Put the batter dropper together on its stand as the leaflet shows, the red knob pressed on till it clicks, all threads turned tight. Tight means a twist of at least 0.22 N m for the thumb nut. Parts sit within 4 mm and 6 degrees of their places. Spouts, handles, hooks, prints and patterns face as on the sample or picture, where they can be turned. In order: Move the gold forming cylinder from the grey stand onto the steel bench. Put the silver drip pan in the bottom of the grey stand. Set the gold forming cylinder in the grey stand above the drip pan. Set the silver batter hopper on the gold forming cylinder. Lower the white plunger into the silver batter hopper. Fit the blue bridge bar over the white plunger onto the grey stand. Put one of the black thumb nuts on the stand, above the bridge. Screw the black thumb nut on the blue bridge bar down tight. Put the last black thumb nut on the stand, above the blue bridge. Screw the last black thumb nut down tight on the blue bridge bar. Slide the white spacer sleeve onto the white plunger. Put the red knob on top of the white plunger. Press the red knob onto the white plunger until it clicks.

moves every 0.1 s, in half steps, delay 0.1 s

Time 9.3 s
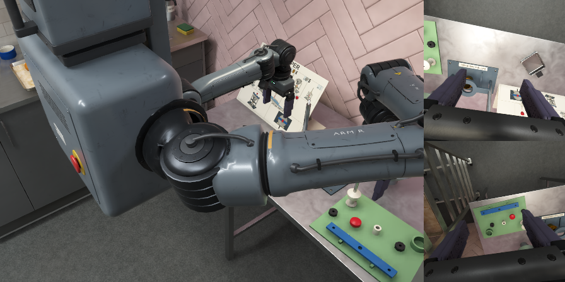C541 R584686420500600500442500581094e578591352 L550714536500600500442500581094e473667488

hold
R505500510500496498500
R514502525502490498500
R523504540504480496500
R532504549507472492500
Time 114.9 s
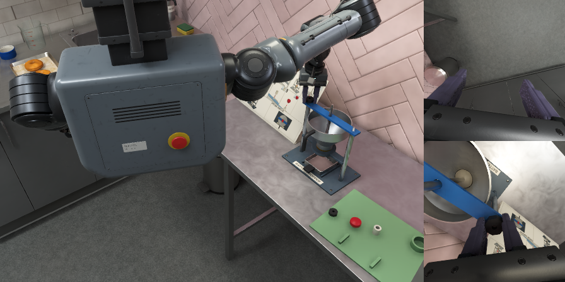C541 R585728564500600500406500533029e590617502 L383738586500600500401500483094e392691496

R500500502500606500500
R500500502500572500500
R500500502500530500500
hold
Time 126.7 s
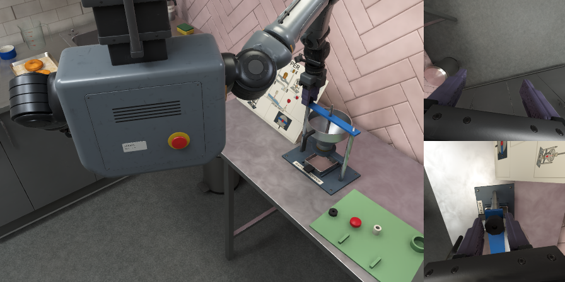C541 R585728564500600500576500565038e572598516 L383738586500600500401500483094e392691496

hold
hold
R500498500500504500500
R500500500500536500500
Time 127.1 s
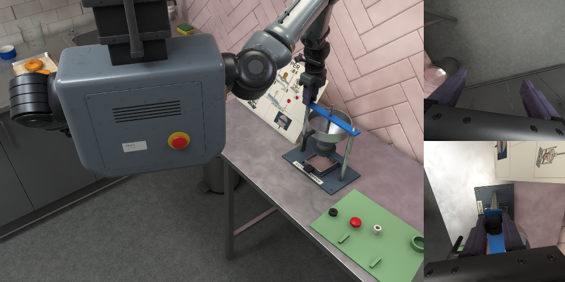C541 R585728564500600500577500564029e572598516 L383738586500600500401500483094e392691496

R500500500500576500500
R500500500500596500500
R500500500500600500500
R500500500500600500500
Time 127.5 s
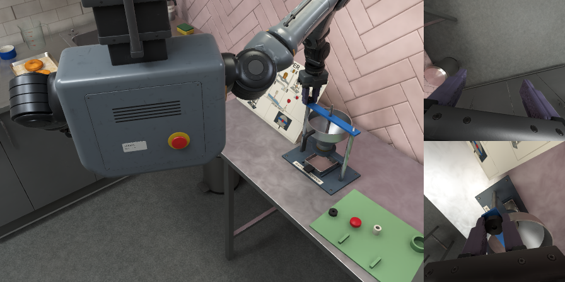C541 R585728564500600500600500504029e578602512 L383738586500600500401500483094e392691496

R500500500500602500500
R500500500500602500500
R500500500500600500500
R500500500500600500500
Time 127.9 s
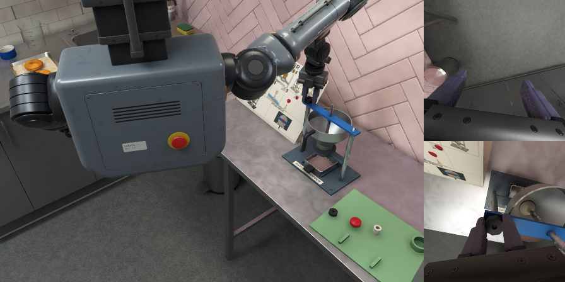C541 R585728564500600500575500434029e584607508 L383738586500600500401500483094e392691496

R500500500500602500500
R500500500500602500500
R500500500500602500500
R500500500500602500500
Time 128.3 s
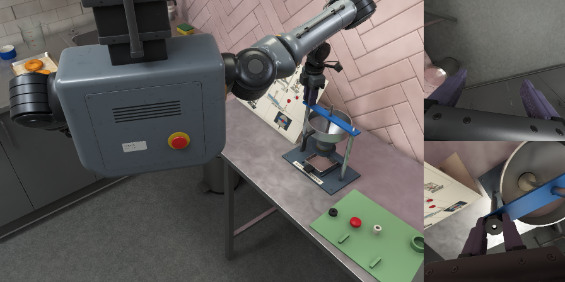C541 R585728564500600500507500400029e588612505 L383738586500600500401500483094e392691496

R500500500500600500500
R500500500500602500500
R500500500500602500500
R500500500500602500500e504510496
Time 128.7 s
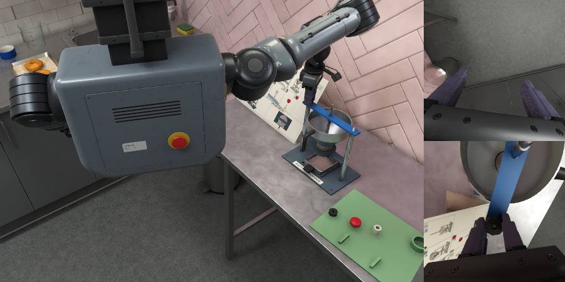C541 R585728564500600500436500423029e590616503 L383738586500600500401500483094e392691496

R500500500500600500500
R500500500500600500500e498496502
R500500500500600500500
R500500500500580500500e500500500
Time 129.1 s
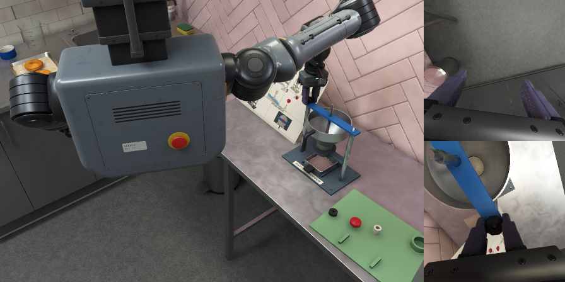C541 R585728564500600500401500489029e590617503 L383738586500600500401500483094e392691496

R500500500500552500500e498496502
R500500500500540500500
R500500500500536500500
R500500500500530500500
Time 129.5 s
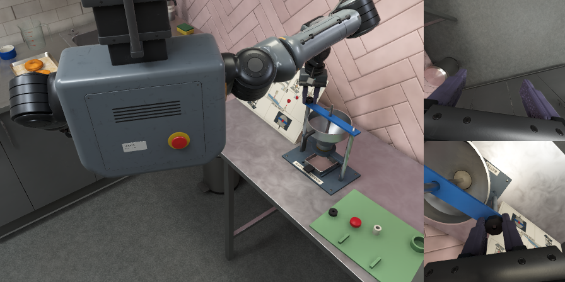C541 R585728564500600500402500521029e590617503 L383738586500600500401500483094e392691496

R500500500500522500500
R500500500500518500500
R500500500500516500500
R500500500500516500500
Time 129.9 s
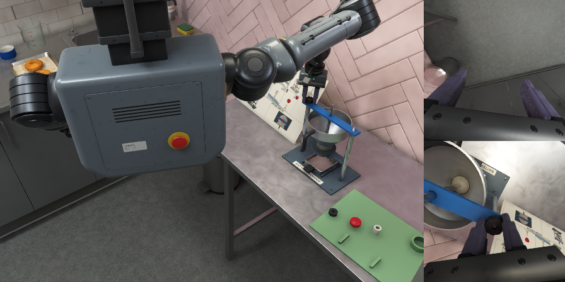C541 R585728564500600500405500532029e590617503 L383738586500600500401500483094e392691496

R500500500500516500500
R500500500500518500500
R500500500500518500500
R500500500500518500500
